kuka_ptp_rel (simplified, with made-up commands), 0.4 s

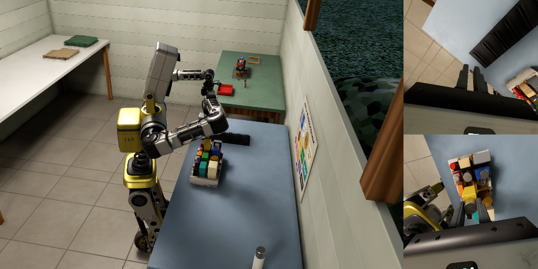R joints 113 4 -98 99 -68 80 16, 338 61 224, 0 0 -100, 96 -27 0, 26. L joints 110 83 -103 97 -86 96 29, 388 460 196, 0 0 -100, 25 -97 1, 13. Torso joints 464. Base. Camera 86 -1414 1189, 12 83 -54, 99 -12 5

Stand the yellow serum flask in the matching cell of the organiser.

R: PTP_REL {A1 -6.31, A2 -1.62, A3 -6.32, A4 1.62, A5 -7.35, A6 -6.53, A7 2.51}
R: GRIP(13.0)
L: PTP_REL {A1 0.01, A2 0.06, A3 0.00, A4 0.05, A5 -0.01, A6 0.00, A7 0.00}
